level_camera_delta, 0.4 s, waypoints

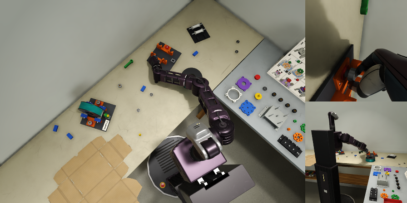R 22 1271 684, 46 62 64, -81 0 58, 0, tips 13 30 103, 14 48 104, 5 38 52, -8 35 47, -18 35 43. Base. Camera 1305, -1 96 29, 100 1 0

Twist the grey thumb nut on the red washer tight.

R492499494500511500499t506529484i507472482m500500501r500500500l500500500 B500500500
